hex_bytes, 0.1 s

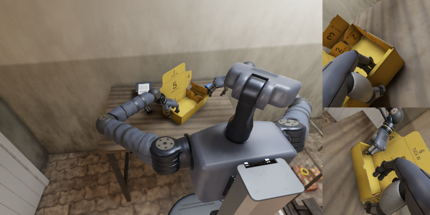R 295 707 845, -16 97 18, -98 -15 -10, 56, tips 15 11 124, 24 82 125, 6 83 125, -10 41 66, -22 39 59. L 37 833 807, -1 100 -1, -90 -1 -43, 19, tips 16 -29 125, 24 -66 126, 6 -59 125, -10 -42 57, -22 -41 52. Base. Camera 873, -3 69 73, 100 4 0

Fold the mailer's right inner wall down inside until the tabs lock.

8008008008008008006908008008008008008008008008008008008008008008008098097FA800801729C338008008008008008008007EC80580181381B80680F813800800800
